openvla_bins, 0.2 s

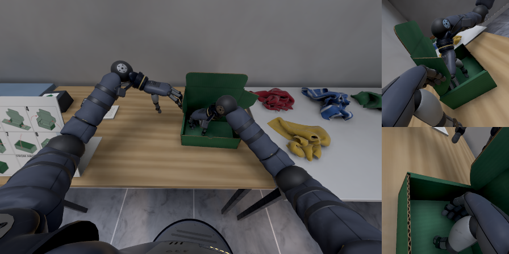R 34 12 662, 0 66 75, -76 -48 43, 44, tips 15 17 125, 21 75 126, 4 76 126, -13 78 122, -27 80 109. L -89 -81 595, 30 64 71, -95 17 25, 89, tips 15 6 124, 19 -98 126, 3 -98 126, -13 -101 121, -28 -100 105. Base. Head 8 49. Camera 1302, 0 -66 -75

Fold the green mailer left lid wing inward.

128 128 128 128 128 128 132 128 128 128 128 128 128 127 129 128 128 128 128 128 128 128 147 137 121 127 141 121 243 128 128 128 129 128 128 128 128 128 128 128 128 128 128 128 128 128 128 128 128
